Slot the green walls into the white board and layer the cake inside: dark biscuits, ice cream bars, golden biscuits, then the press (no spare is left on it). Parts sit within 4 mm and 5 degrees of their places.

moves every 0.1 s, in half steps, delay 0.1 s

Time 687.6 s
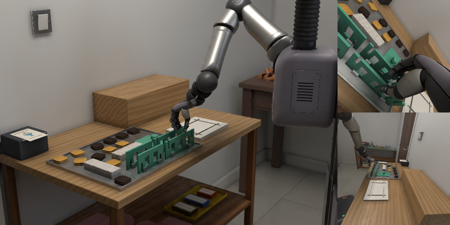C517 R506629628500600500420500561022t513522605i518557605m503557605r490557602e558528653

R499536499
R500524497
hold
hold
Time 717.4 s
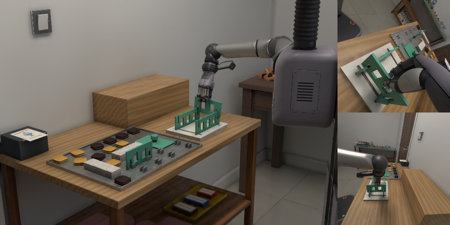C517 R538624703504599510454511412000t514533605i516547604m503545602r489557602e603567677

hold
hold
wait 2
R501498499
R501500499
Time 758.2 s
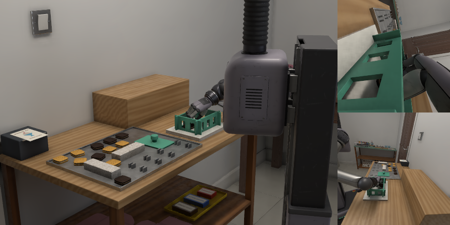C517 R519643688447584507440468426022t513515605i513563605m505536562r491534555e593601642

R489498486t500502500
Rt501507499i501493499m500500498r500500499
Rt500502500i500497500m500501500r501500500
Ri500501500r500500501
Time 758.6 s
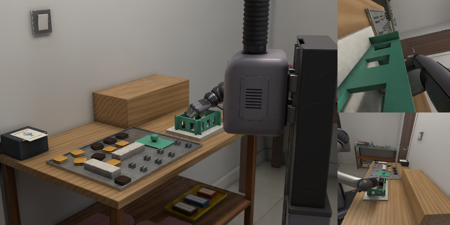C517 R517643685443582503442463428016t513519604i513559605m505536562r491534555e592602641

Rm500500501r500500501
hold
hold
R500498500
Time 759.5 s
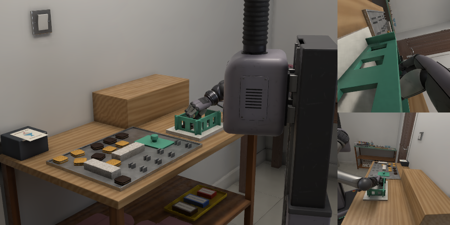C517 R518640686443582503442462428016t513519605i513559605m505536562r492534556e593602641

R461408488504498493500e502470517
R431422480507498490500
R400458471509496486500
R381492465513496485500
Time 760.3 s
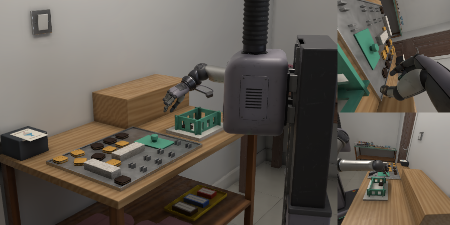C517 R494627679453588509441476423016t513519605i513559605m505536562r492534556e586592651

R388534466512496486500e410416553
R411526474510498487500e411394546
R435520484510500490500e407362539
R442518489509500492500e393360525
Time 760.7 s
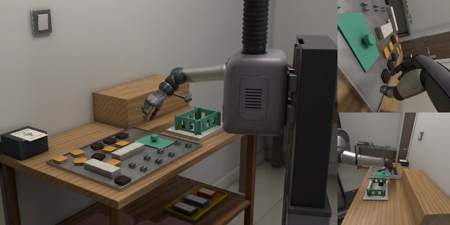C517 R476633673460591513442485420016t513520605i513559605m505536562r492534556e571580660

R431522489512502489500
R406532477513500488500
R392536465512498486500
R400536462510496487500
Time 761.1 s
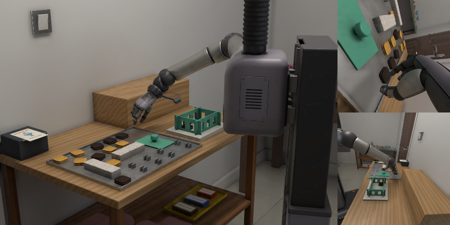C517 R466636672465592518441493420016t513520605i513559605m505536562r492534556e553560662

R429526469
R459514481
hold
hold
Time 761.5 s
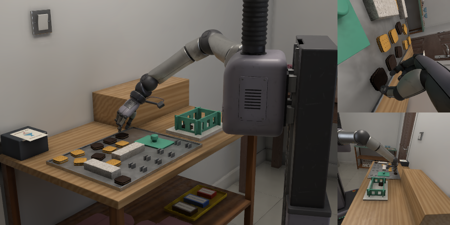C517 R453641667470593522442500419016t513520605i513559605m505536562r492534556e536558659

hold
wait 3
R503498497
hold
R503498497
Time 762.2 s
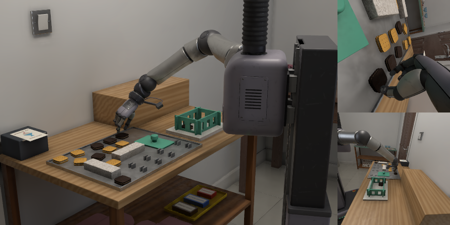C517 R452641667469593522442500419016t513520605i513559605m505536562r492534556e535558659

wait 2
R501500499t500495500i500505500
R501504499t500489500i500511500
R501506499t500489500
R501508499
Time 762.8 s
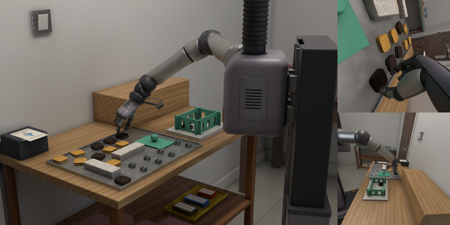C517 R452642667469593522442500419022t513516605i513564605m505536562r492534556e535558659

R501510499
R501512499
R500518497
R500520497
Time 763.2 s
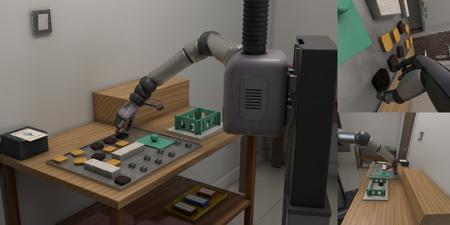C517 R453643667470593522442500419032t513508605i513570605m505536562r492534556e535560659

R500518497
hold
hold
hold
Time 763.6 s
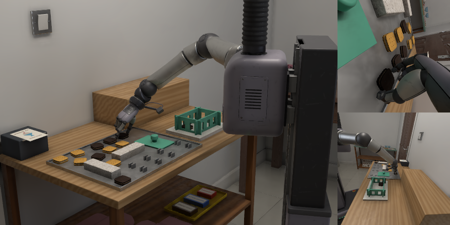C517 R453646667470593522442500419033t513508605i513570605m505536562r492534556e534561659

hold
Rt500505500i500495500
R501500499
Rt500505500i500495500
Rt500504500i500495500
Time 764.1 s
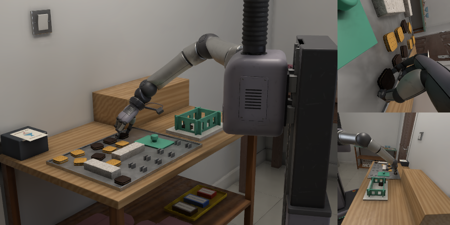C517 R453647667469593522442500419027t513512605i513566605m505536562r492534556e534562659

Rt500504500i500495500
R503496500t500501500i500498500
R518484505t500506499i500495499m500500499r500500499
R541470514t501511498i501490498m500500497r500500497
R567456524500502500500t501512498i501489498
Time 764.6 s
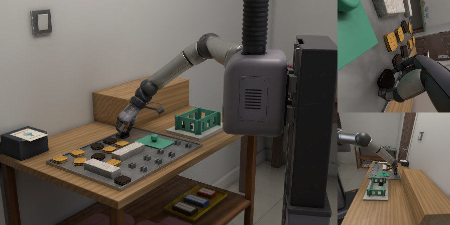C517 R454646668469593522442500419025t513513605i513564605m505536562r492534555e535561659

R590454530t500512498i501488498m500500497
R588460529m500500497r500500498
R579468524500502500500r500500498
R567474518t501512498m500500497r500500498
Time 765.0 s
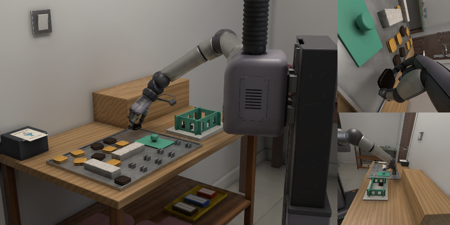C517 R466639673469593522441500419023t512514604i512564605m505536558r492534552e548558662

R560478517
R562478516m500500497r500500498e554482496
R567476518499500499500e526442489
R576472524499502499500e503404480
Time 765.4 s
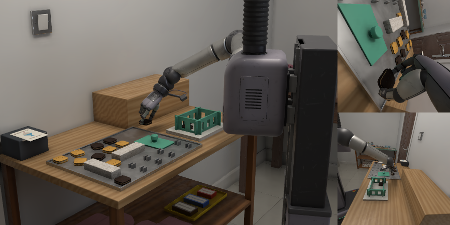C517 R476636676469593522441500419023t513514604i512564605m505537555r492534550e560559662

R593468533m500501499r500501498e489386471
R609462542501504499500e484384463
R619456546503506500500e484396460
R623454551e485414461
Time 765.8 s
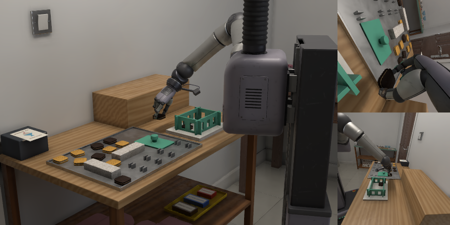C517 R491631681471593522440500420024t513514604i512564605m505537553r492535548e560543659

R622456549501506501500m500500499r500501499e489436469
R621462548e493456476
R618474545500504500500e497474486
R615486542e496492496
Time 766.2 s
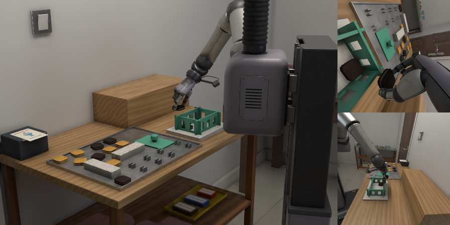C517 R510625689471593523438500421024t513514604i512564605m505537553r492536547e559532653

R597506535e491508505
R570526524e486522514
R544530514501502499500e486524514
hold
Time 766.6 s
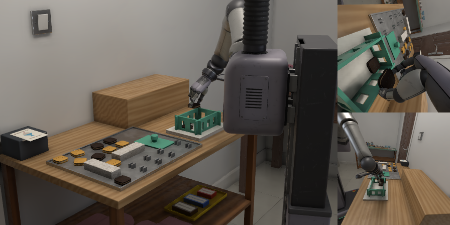C517 R524626695471593523437500422024t513514604i512564605m505537553r492536547e558531653

R508510500
hold
hold
R499500499
hold
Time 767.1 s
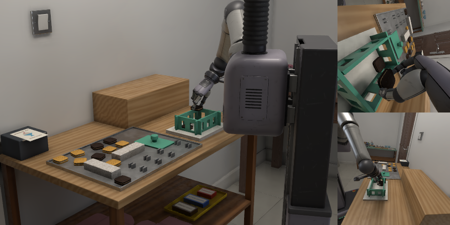C517 R526628695471593524437500423024t513514604i512564605m505537553r492536547e556533654

R499506499500498503500
R499518499500496506500e524522510
R497538500e532540519
R497558500e532552522
R497566500
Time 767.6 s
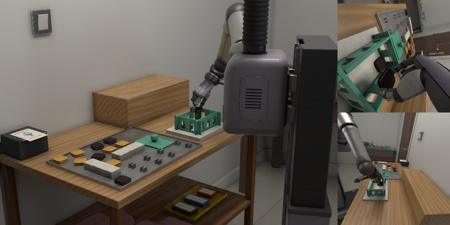C517 R526631695469592523438499422024t513514604i512564605m505537553r492536547e559536655

R496564501t500512498i502488498r500501500
R497552500
R497542500
R500528497
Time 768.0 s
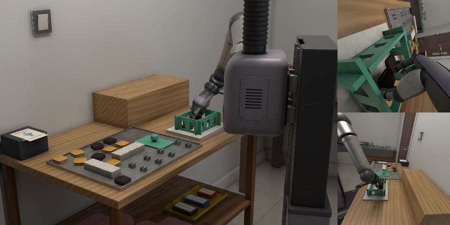C517 R526641696469592523438499421024t512514604i513564605m505537553r492536547e562544659

R500516497
hold
hold
hold
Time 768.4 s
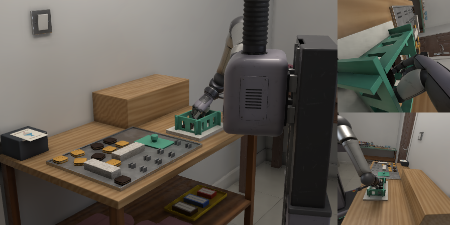C517 R526645696469592523438499421024t512514604i513564605m505537553r492537547e562547659

hold
hold
R499498499
R496498498
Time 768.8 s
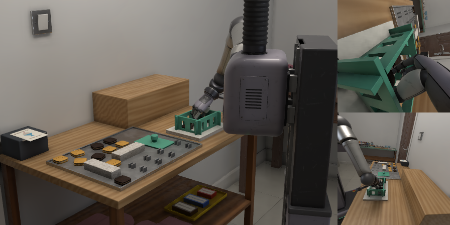C517 R526645696469592523438499421024t512514604i513564605m505537553r492537547e562547659

hold
hold
hold
R500500497t501508499i500492499
R499500499503500500500t500502500i500498500
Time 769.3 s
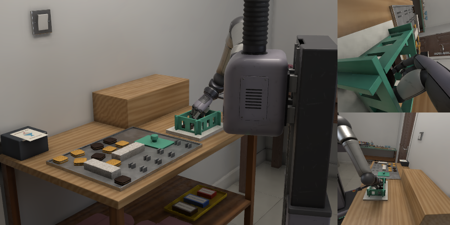C517 R525645696469592523438499421024t512514604i513564605m505537553r492537547e562547659

R497498497510500496500t500499500i500501500e510490496
R496498498511500495500t500498500i501502500
Rt500497500i500503500
R499498499506500497500t500497500
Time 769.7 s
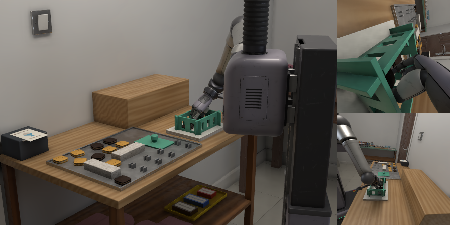C517 R525645696470592526438502421026t512513604i513566605m505537553r492537547e563546659

Ri500502500
hold
hold
hold
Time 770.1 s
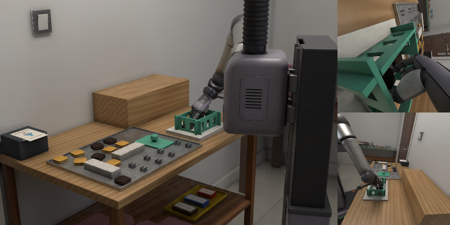C517 R525645696471591529438505422030t512510604i513568605m505537553r492537547e563545659

R497498497 B500500499
R492498497500498500500 B500500497
R487498495 B501501493
R480498494500494500500m500499504r500499503 B502502489
R473498492500492500500m500500505r500499504 B503502486
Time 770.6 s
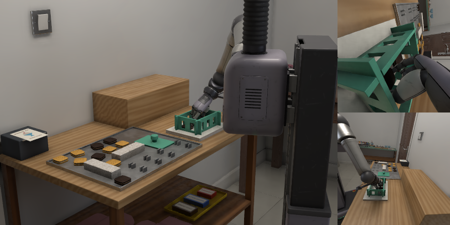C517 R526645696471591529438505422030t512510604i513568605m505537553r492536547e564545659

R465498489500490500500i499501500m500500506r500499504 B504502484
R461500491500490500500m500500505r500499504 B505503481
R456500489500490500500m500500505r500499504 B505503479
R455498488500490500500r500499504 B504503478
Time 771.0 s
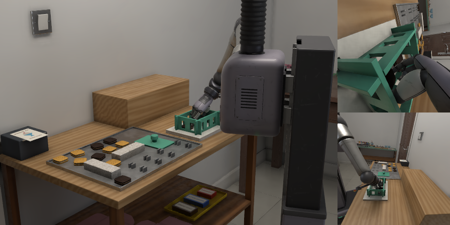C517 R526645696471591529438505422031t512510604i512569605m505537559r492535552e566546658

R452498488500488500500m500500502 B504503478
R454498489500488500500 B505503478
R454498489500488500500 B505503479
R455498488500490500500 B504503481
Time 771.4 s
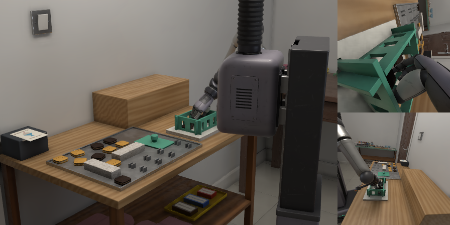C517 R526645696471591529437505422031t512510604i512569605m505537562r492534555e569547658

R459498489500490500500 B503502483
R466498488500490500500 B503502485
R473498492 B503502488
R478498494500494500500 B502501492
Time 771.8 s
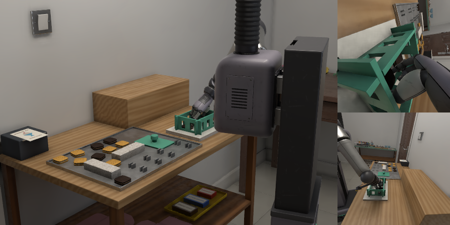C517 R526645696471591528438505422031t512510604i512569605m505537562r492534555e572548658

R485498495 B501500496
hold
hold
hold
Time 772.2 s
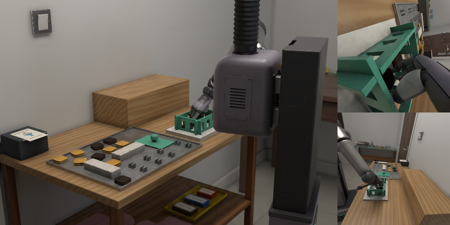C517 R525645696471591528438505421031t512510604i512569605m505537562r492534555e572549658

R499494496511500495500
R499492493524502491500
R500488492533502488500
R502488490536502485500
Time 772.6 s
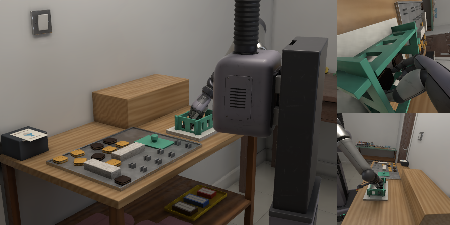C517 R525644696473590534438512422031t512510604i512569605m505537562r492534555e571547657

R503490492526500489500
R503494494516500493500
hold
hold
